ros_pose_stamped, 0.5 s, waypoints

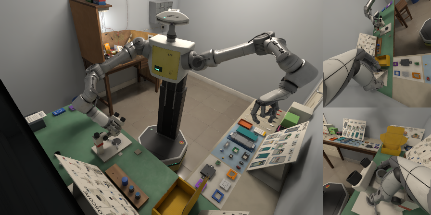R 630 -76 179, -47 11 -88, 26 97 -1, 70, tips 12 8 134, 26 94 136, 6 94 136, -11 43 71. L 468 665 467, 23 25 -94, -45 89 13, 38, tips 14 -24 134, 26 -78 136, 7 -78 136, -11 -43 71. Base. Camera 1194 499 956, -71 -33 -62, -47 88 7
right_pose: {position: {x: 0.6296, y: -0.0762, z: 0.1786}, orientation: {x: -0.126, y: -0.961, z: -0.026, w: 0.246}}
right_gripper: {position: 0.0697}
right_thumb: {thumb_x: 0.0116, thumb_y: 0.0078, thumb_z: 0.1337}
right_index: {index_x: 0.0256, index_y: 0.0937, index_z: 0.1357}
right_middle: {middle_x: 0.0064, middle_y: 0.0937, middle_z: 0.1357}
right_ring: {ring_x: -0.0106, ring_y: 0.0435, ring_z: 0.0711}
left_pose: {position: {x: 0.4684, y: 0.6653, z: 0.4673}, orientation: {x: -0.217, y: 0.961, z: 0.099, w: 0.142}}
left_gripper: {position: 0.0376}
left_thumb: {thumb_x: 0.0141, thumb_y: -0.0238, thumb_z: 0.1344}
left_index: {index_x: 0.0256, index_y: -0.0775, index_z: 0.1359}
left_middle: {middle_x: 0.0072, middle_y: -0.0777, middle_z: 0.1356}
left_ring: {ring_x: -0.0107, ring_y: -0.0434, ring_z: 0.0708}
base: {forward: 0.0000, left: 0.0000, turn_left: 0.000}

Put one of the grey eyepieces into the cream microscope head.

right_pose: {position: {x: 0.6515, y: -0.0908, z: 0.2696}, orientation: {x: -0.134, y: -0.964, z: -0.023, w: 0.228}}
right_gripper: {position: 0.0693}
right_thumb: {thumb_x: 0.0116, thumb_y: 0.0073, thumb_z: 0.1337}
right_index: {index_x: 0.0257, index_y: 0.0939, index_z: 0.1357}
right_middle: {middle_x: 0.0064, middle_y: 0.0942, middle_z: 0.1356}
right_ring: {ring_x: -0.0106, ring_y: 0.0435, ring_z: 0.0712}
left_pose: {position: {x: 0.5323, y: 0.5982, z: 0.4044}, orientation: {x: -0.246, y: 0.955, z: 0.079, w: 0.147}}
left_gripper: {position: 0.0402}
left_thumb: {thumb_x: 0.0143, thumb_y: -0.0226, thumb_z: 0.1344}
left_index: {index_x: 0.0256, index_y: -0.0786, index_z: 0.1359}
left_middle: {middle_x: 0.0071, middle_y: -0.0792, middle_z: 0.1356}
left_ring: {ring_x: -0.0105, ring_y: -0.0432, ring_z: 0.0708}
base: {forward: -0.0001, left: 0.0000, turn_left: 0.001}
